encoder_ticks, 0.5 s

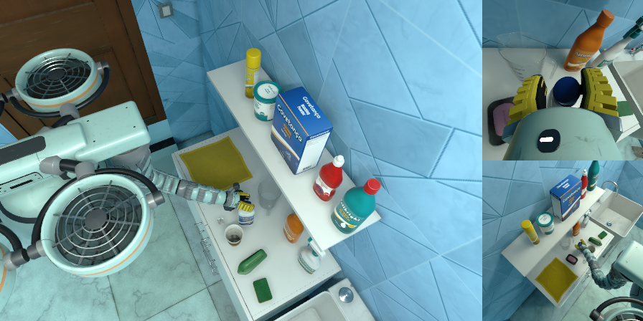R joints 40 -4 -11 22 20 -6 -76, 611 -152 1070, 81 -38 -45, -18 -89 42, 52. Torso joints 921. Camera 305 -642 2356, 25 47 -85, 89 -46 1
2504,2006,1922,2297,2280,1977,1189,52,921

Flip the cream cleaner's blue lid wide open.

2561,2005,1950,2310,2483,1920,1246,50,922
